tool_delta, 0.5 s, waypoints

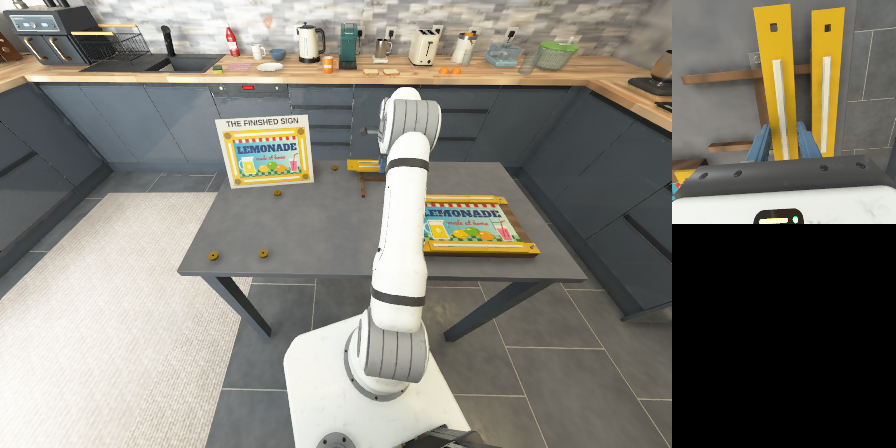R 186 551 766, 0 100 0, 2 0 100, 35. Base. Head -18 50. Camera 595, 0 77 64, 100 0 0

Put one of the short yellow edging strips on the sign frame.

R470411462500500547466 B500500500
